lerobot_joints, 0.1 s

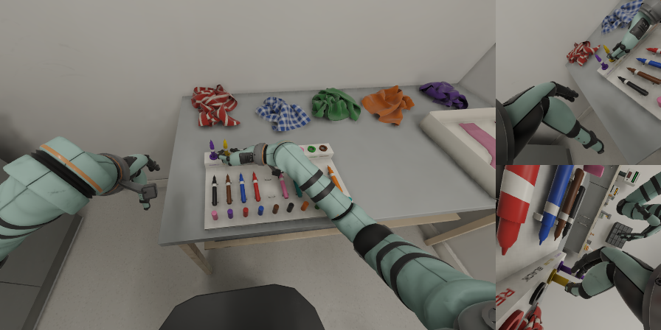R joints 36 23 -26 95 86 -50 -96, 566 -6 82, 82 39 -42, -40 91 8, 20, tips 13 24 105, 20 56 105, 6 57 105. L joints 49 49 -27 144 108 -153 133, 400 170 177, 0 0 -100, -100 0 0, 81, tips 13 10 103, 18 -89 104, 3 -90 105. Torso joints 223. Base. Camera 153 -10 539, 61 -9 -79, -13 -99 2
{"right_j1.pos": 36.3, "right_j2.pos": 22.9, "right_j3.pos": -25.7, "right_j4.pos": 94.9, "right_j5.pos": 85.7, "right_j6.pos": -49.8, "right_j7.pos": -96.3, "right_grip.pos": 24, "right_thumb_x.pos": 13.0, "right_thumb_y.pos": 23.8, "right_thumb_z.pos": 104.9, "right_index_x.pos": 20.4, "right_index_y.pos": 55.6, "right_index_z.pos": 105.3, "right_middle_x.pos": 5.5, "right_middle_y.pos": 56.8, "right_middle_z.pos": 104.8, "left_j1.pos": 48.6, "left_j2.pos": 49.0, "left_j3.pos": -26.9, "left_j4.pos": 144.0, "left_j5.pos": 108.1, "left_j6.pos": -152.8, "left_j7.pos": 132.9, "left_grip.pos": 100, "left_thumb_x.pos": 12.7, "left_thumb_y.pos": 10.3, "left_thumb_z.pos": 103.3, "left_index_x.pos": 17.8, "left_index_y.pos": -89.1, "left_index_z.pos": 104.2, "left_middle_x.pos": 3.4, "left_middle_y.pos": -89.6, "left_middle_z.pos": 105.2, "t1.pos": 222.6, "forward.pos": 0.0, "left.pos": 0.0, "turn_left.pos": 0.0}

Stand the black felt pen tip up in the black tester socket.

{"right_j1.pos": 37.2, "right_j2.pos": 26.3, "right_j3.pos": -27.2, "right_j4.pos": 103.8, "right_j5.pos": 79.7, "right_j6.pos": -58.8, "right_j7.pos": -71.1, "right_grip.pos": 37, "right_thumb_x.pos": 12.5, "right_thumb_y.pos": 17.9, "right_thumb_z.pos": 104.8, "right_index_x.pos": 20.4, "right_index_y.pos": 60.8, "right_index_z.pos": 105.3, "right_middle_x.pos": 5.5, "right_middle_y.pos": 60.3, "right_middle_z.pos": 105.2, "left_j1.pos": 48.3, "left_j2.pos": 48.8, "left_j3.pos": -26.8, "left_j4.pos": 143.9, "left_j5.pos": 107.8, "left_j6.pos": -152.9, "left_j7.pos": 132.6, "left_grip.pos": 100, "left_thumb_x.pos": 12.7, "left_thumb_y.pos": 10.3, "left_thumb_z.pos": 103.3, "left_index_x.pos": 17.8, "left_index_y.pos": -89.0, "left_index_z.pos": 104.3, "left_middle_x.pos": 3.4, "left_middle_y.pos": -89.5, "left_middle_z.pos": 105.3, "t1.pos": 223.3, "forward.pos": 0.2, "left.pos": 0.0, "turn_left.pos": 0.0}
